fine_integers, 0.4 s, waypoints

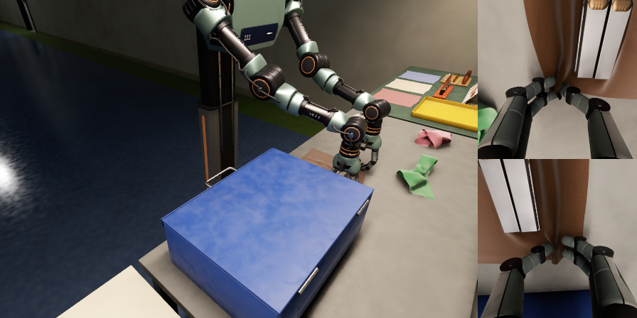R 589 -100 837, 2 0 -100, 100 0 2, 12, tips 0 -15 145, 12 14 146, -12 14 146. L 588 106 837, 2 -1 -100, -100 0 -2, 0, tips 0 10 145, 12 -9 146, -12 -5 147. Base. Camera 832 -923 1458, -56 64 -54, 75 66 0
58945,-10007,83729,22118,22087,199,1245,0,-1540,14536,1151,1403,14616,-1151,1427,14610,58782,10639,83729,-22132,22169,-256,47,0,1026,14543,1151,-925,14647,-1151,-537,14672,0,0,0

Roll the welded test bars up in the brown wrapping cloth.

59100,-10142,83535,22084,22062,231,29,0,-854,14545,1151,782,14619,-1152,806,14613,58883,10715,83582,-22125,22146,-261,0,0,898,14502,1152,-143,14658,-1151,-37,14672,15,-1,0
